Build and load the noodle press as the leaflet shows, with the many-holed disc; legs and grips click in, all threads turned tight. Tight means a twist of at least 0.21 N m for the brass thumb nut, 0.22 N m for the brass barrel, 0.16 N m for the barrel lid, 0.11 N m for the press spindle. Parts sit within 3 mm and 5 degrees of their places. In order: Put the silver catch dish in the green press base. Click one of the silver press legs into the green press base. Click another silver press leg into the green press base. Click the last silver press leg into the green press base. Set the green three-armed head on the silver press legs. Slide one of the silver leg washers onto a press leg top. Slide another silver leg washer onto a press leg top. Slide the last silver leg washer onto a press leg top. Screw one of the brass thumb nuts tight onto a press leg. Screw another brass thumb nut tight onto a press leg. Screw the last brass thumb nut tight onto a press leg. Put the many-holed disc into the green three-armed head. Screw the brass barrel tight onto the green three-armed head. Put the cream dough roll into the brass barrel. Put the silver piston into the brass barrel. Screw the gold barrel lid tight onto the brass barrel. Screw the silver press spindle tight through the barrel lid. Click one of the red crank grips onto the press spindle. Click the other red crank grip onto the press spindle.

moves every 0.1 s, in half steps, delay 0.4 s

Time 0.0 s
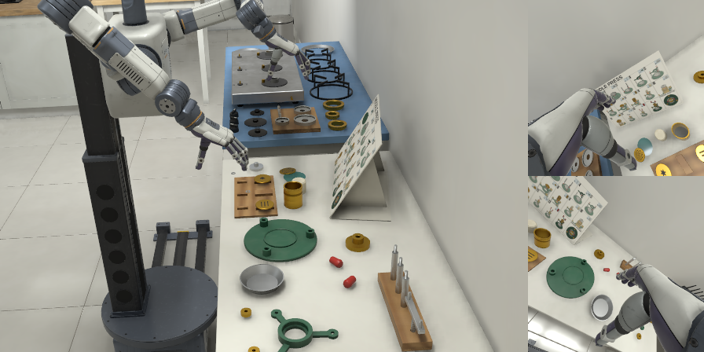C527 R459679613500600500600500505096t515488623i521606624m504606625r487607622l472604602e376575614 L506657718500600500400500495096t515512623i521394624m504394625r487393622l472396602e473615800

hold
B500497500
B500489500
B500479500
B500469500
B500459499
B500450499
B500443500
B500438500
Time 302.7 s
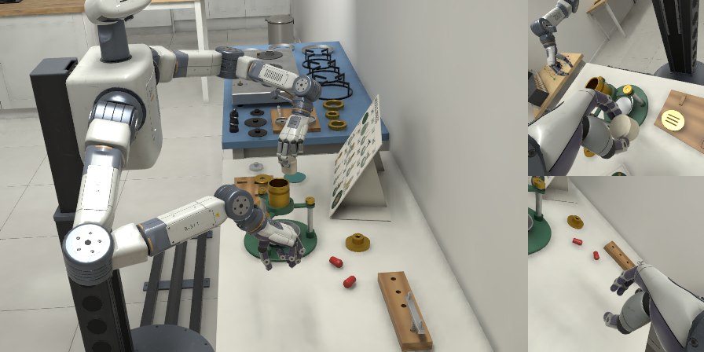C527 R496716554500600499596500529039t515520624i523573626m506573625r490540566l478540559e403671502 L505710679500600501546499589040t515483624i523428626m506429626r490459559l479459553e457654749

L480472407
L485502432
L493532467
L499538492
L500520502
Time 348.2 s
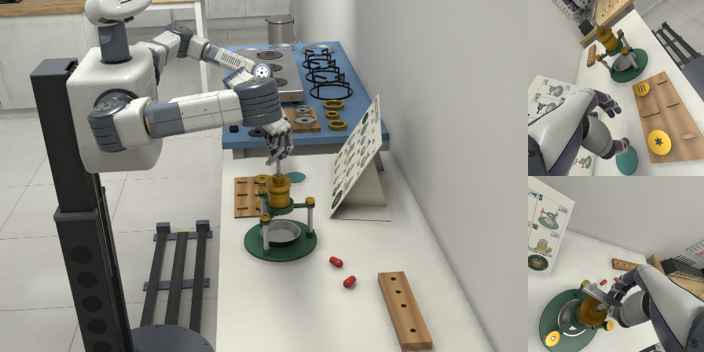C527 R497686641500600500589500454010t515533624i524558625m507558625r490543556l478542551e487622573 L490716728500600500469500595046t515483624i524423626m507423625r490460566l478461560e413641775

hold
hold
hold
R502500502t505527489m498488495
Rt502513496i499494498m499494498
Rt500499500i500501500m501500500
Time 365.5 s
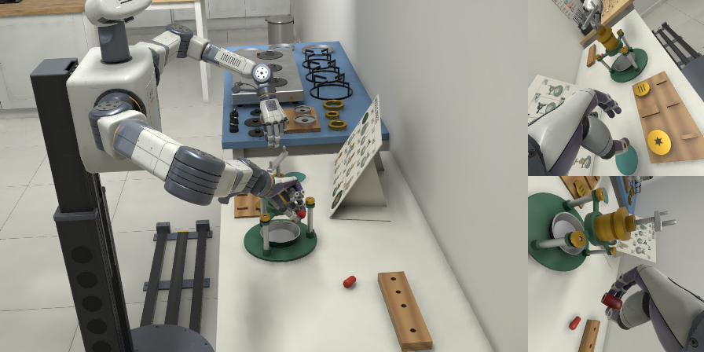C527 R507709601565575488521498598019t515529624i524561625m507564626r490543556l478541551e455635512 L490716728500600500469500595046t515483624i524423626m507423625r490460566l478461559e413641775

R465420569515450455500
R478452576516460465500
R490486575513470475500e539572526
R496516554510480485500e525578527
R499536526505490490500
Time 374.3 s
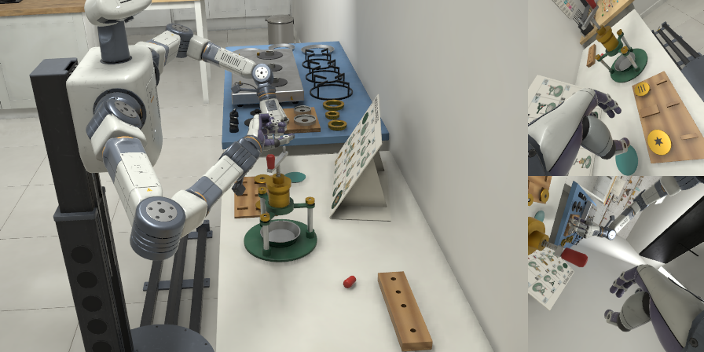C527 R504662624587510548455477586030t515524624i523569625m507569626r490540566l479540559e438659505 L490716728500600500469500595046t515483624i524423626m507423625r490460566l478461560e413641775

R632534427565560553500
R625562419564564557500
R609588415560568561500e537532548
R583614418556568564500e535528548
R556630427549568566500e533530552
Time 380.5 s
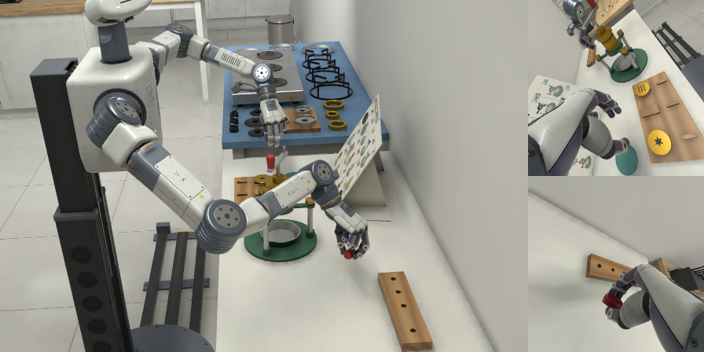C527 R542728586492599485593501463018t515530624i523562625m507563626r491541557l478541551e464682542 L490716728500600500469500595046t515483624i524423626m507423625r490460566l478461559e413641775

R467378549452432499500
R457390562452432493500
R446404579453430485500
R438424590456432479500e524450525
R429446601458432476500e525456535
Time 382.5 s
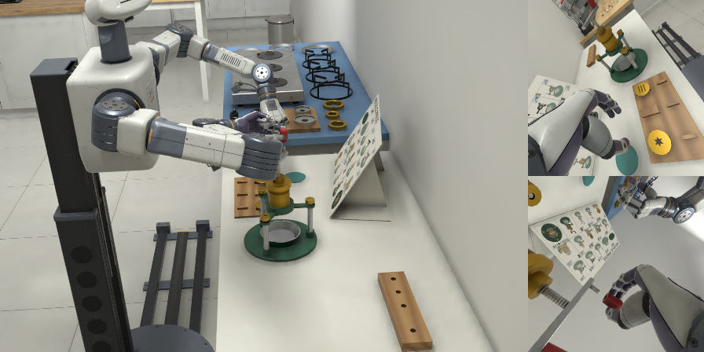C527 R500678653598508480519511598018t515530624i523562625m506562626r490543556l478542551e486653569 L490716728500600500469500595046t515483624i524423626m507423625r490460566l478461559e413641775

R500510500506500497500
R500512500506500497500
R502510500
R500508500
R500508500
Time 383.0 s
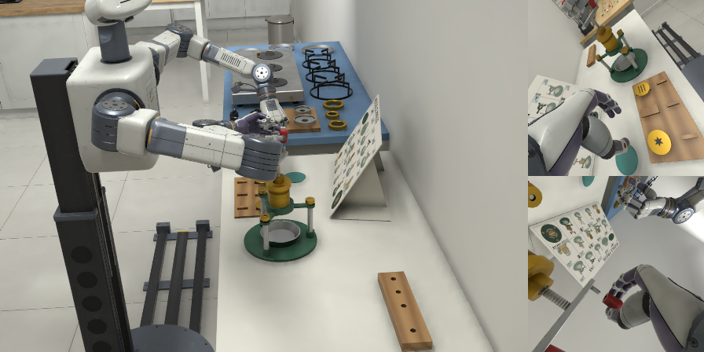C527 R499679653598508481519510598018t515530624i523562625m506562626r490543556l478542551e486654569 L490716728500600500469500595046t515483624i524423626m507423625r490460566l478461560e413641775

R500508500
R500508500
R500508500
R500508500
R500508502
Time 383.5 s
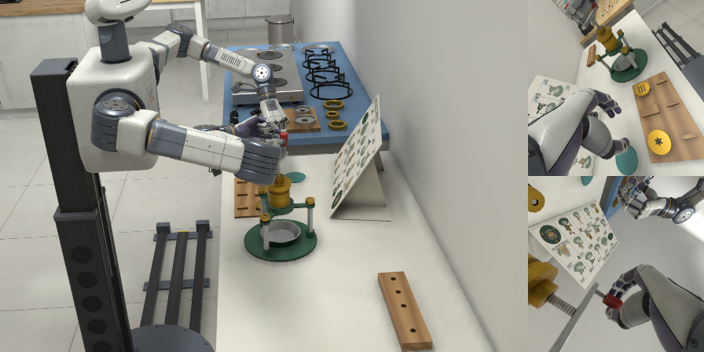C527 R500681653598507481519507598018t515530624i523562625m506562626r490543556l478542551e485656568 L490716728500600500469500595046t515483624i524423626m507423625r490460566l478461560e413641775

R500510502
R500510500
R500510500
R500510500
R500510500
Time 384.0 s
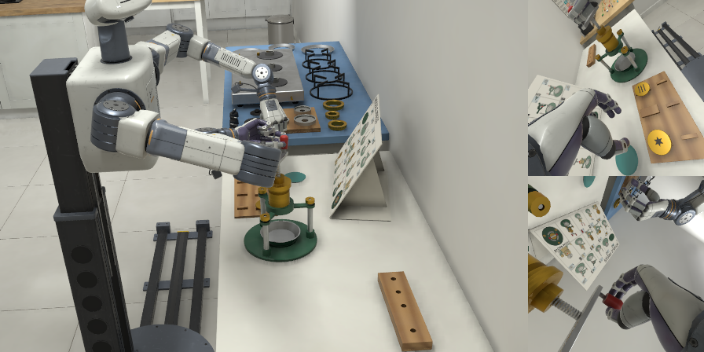C527 R500684654598507481519508598018t514529624i523562625m506562626r490543556l478542551e485657569 L490716728500600500469500595046t515483624i524423626m507423625r490460566l478461560e413641775

R500508500
R500506500
hold
hold
hold
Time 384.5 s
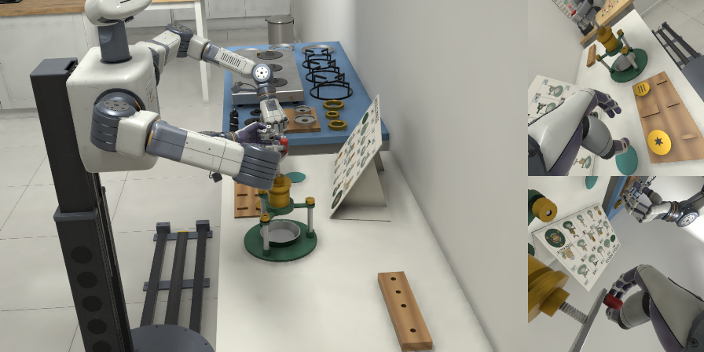C527 R500686653598507481519508598018t514529624i523562625m506562626r490543556l478542551e484659569 L490716728500600500469500595046t515483624i524423626m507423625r490460566l478461559e413641775

Rt500504499i500499500m500497499
R500498500502500500500t501500500i500499500m500500501
Rt500498500i500502500m500502500
R500496500t500496500i500504500m500504500
R500482500t500496500i500505500m500505499e506482503
R500464500498500500500i500503500
R500452502t500499500i500502500m500504499r500500503l500498504
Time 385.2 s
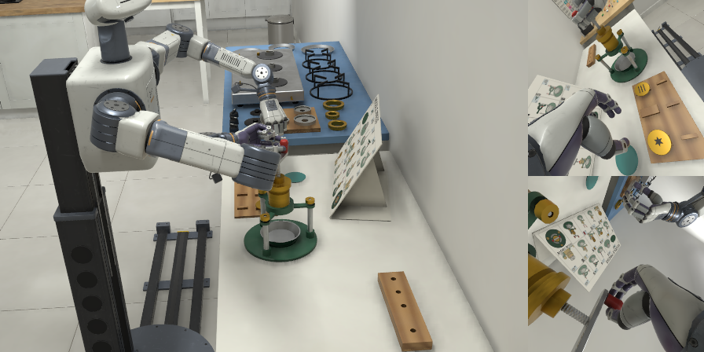C527 R499687653598507481519507598019t514529624i523562625m506563626r490543556l478542551e484660568 L490716728500600500469500595046t515483624i524423626m507423625r490460566l478461559e413641775

R500450496t501500500i500502500m500502499r500499504l500499503
R498464478r500498507l501498506
R496486461r500499504l500499503
R497502470r500501504l500500503
R499508488r500500502l500500502
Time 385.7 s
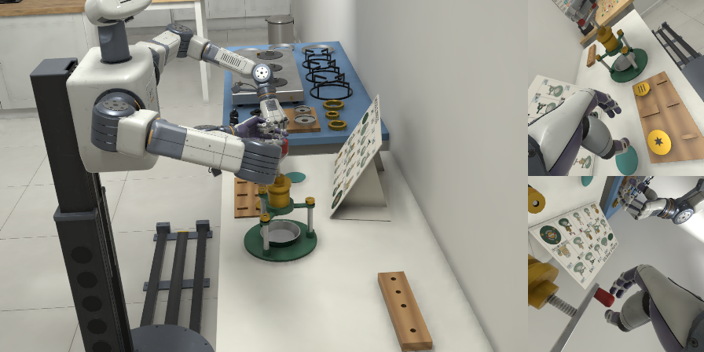C527 R500680654598507481519507598029t514524624i523567625m506568626r490543556l478541551e485655569 L490716728500600500469500595046t515483624i524423626m507423625r490460566l478461560e413641775

R500508500r500500502
hold
Rr500499501l501500501
Rr500499501
Rr500499501l500500501
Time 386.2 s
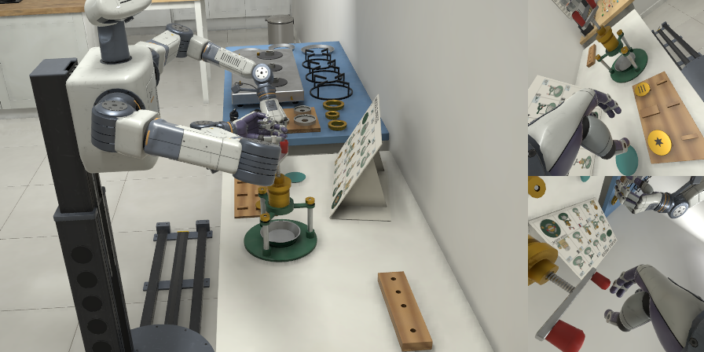C527 R499676648598507481519507598030t515524624i523569625m506569625r490542563l478540557e485653562 L490716728500600500469500595046t515483624i524423626m507423625r490460566l478461560e413641775

R500504500r500500501e502496502
R500510500
R500512500
R500512500i501500500
R500514500500500500500
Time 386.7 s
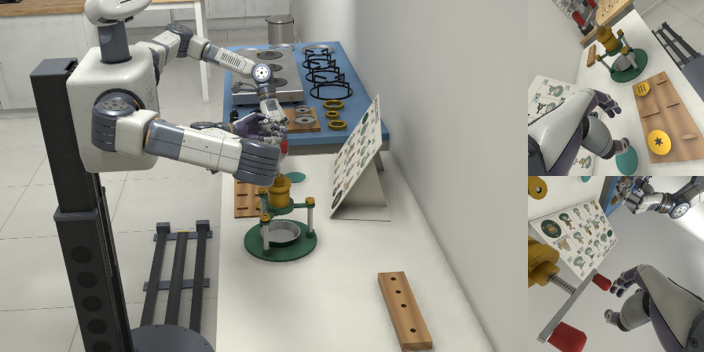C527 R499677648598507481519507598030t515524624i523569625m506569625r490540565l479540559e485653563 L490716728500600500469500595046t515483624i524423626m507423625r490460566l478461560e413641775

R500518500i502501501
R502520498i502502501
R502524498
R502526498i503503501
R504500500500500502500i503504501
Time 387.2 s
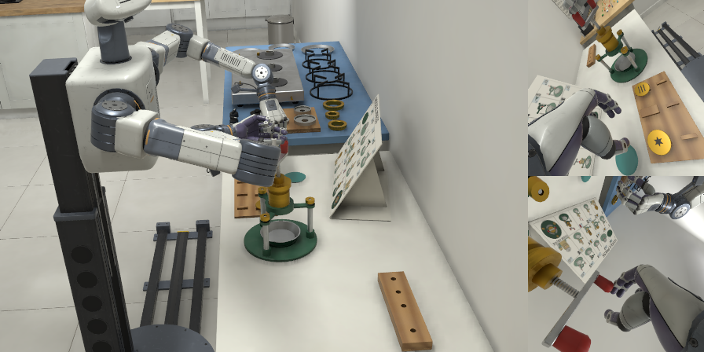C527 R499678648598507481519506598029t515524624i522568625m506569625r490541566l478540559e485654563 L490716728500600500469500595046t515483624i524423626m507423625r490460566l478461560e413641775

R502498498496500504500i504504501
R502504498496500502500i504504500
Ri504504500
hold
hold
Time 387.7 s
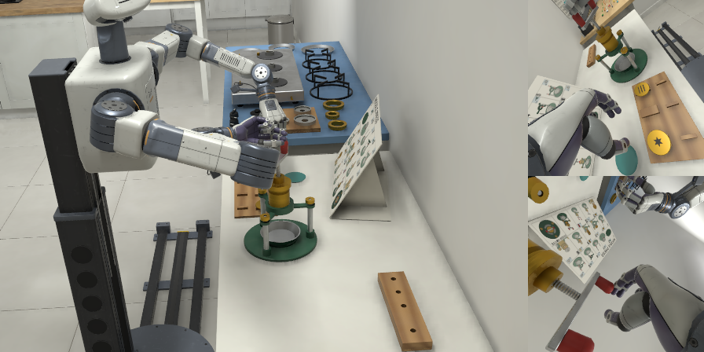C527 R499678648598506481519504598029t515524624i522567625m506569625r490541566l478540559e484655563 L489716728500600500469500595046t515483624i524423626m507423625r490460566l478461560e413641775

R502498500493500505500
R500488500491500507500
R502478500493500505500i502503501
R502470502
R498466520i498498500
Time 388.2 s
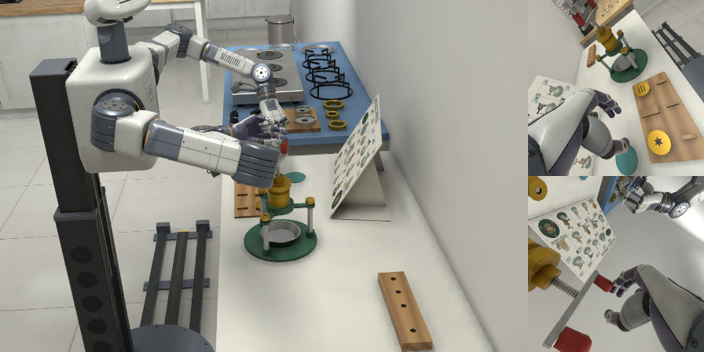C527 R499678648598506481519505598030t515524624i524569625m506569625r490541566l478540559e484655563 L489716728500600500469500595046t515483624i524423626m507423625r490460566l478461560e413641775

R498462542i497497499e511478547
R500452562
R498444578
R496442592
R496442600
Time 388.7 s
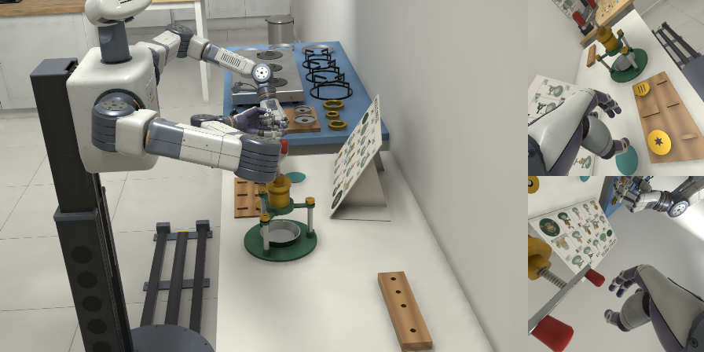C527 R499672649598509481519509598031t515524624i526572626m506569625r490541566l478540559e486651564 L490716728500600500469500595046t515483624i524423626m507423625r490460566l478461560e413641775

R494448596
R495458586
R496466572m500499500
R498474554
R499484530
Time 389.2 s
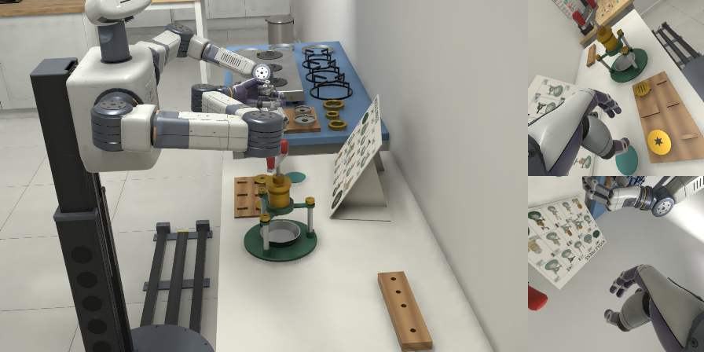C527 R499659668598509480519510598030t515524624i524569625m506569625r490541566l478540559e487645587 L490716728500600500469500595046t515483624i524423626m507423625r490460566l478461560e413640775

hold
hold
hold
hold
hold
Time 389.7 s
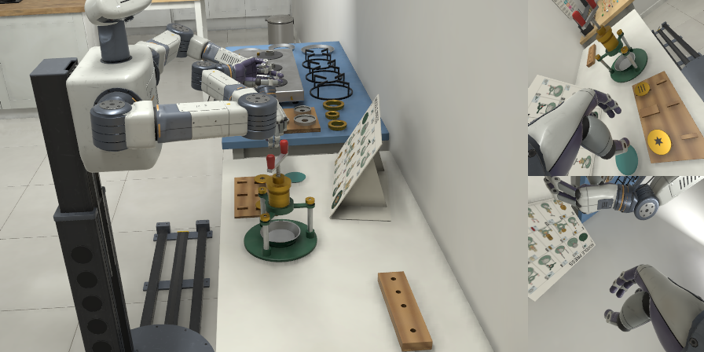C527 R497649688598509480519510598030t515524624i524569625m506569625r490541566l478540559e485642603 L490716728500600500469500595046t515483624i524423626m507423625r490460566l478461560e413640775

hold
hold
hold
hold
hold
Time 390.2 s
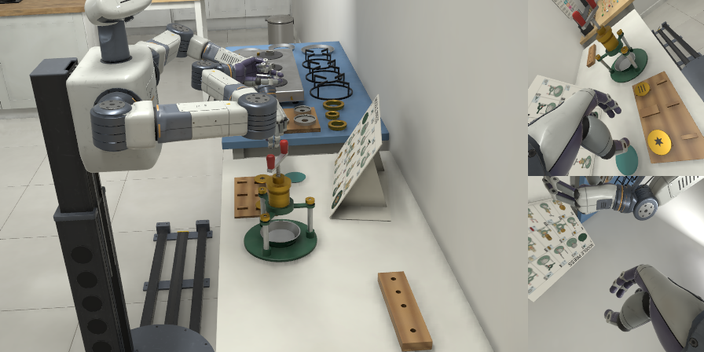C527 R498649688598508481519509598030t515524624i524569625m506569625r490541566l478540559e485642603 L490716728500600500469500595046t515483624i524423626m507423625r490460566l478461560e413640775

hold
hold
hold
hold
hold
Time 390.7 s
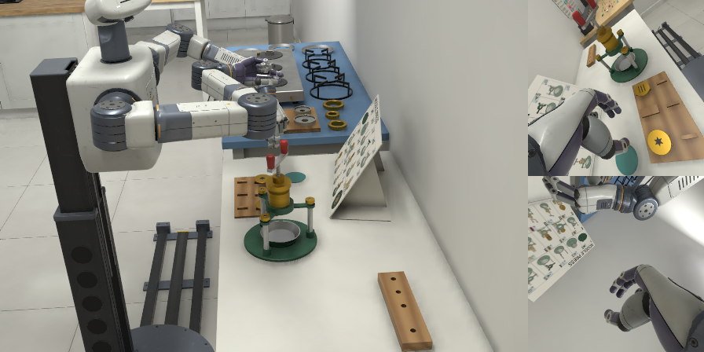C527 R498649688598508481519509598030t515524624i524569625m506569625r490541566l478540559e485642603 L490716728500600500469500595046t515483624i524423626m507423625r490460566l478461560e413640775

done
